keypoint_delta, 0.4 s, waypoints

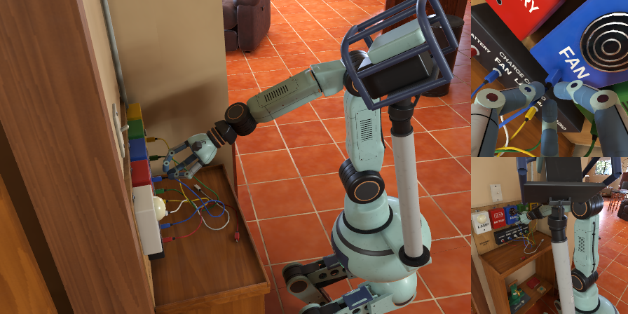R -225 746 1066, -83 48 -28, -45 -27 85, 13, tips 0 -15 146, 12 7 146, -12 7 146. Base. Camera 966, -3 55 83, 100 5 0

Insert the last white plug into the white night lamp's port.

R549478529514532519492489505t500494500i506503501m494503500 B500501500
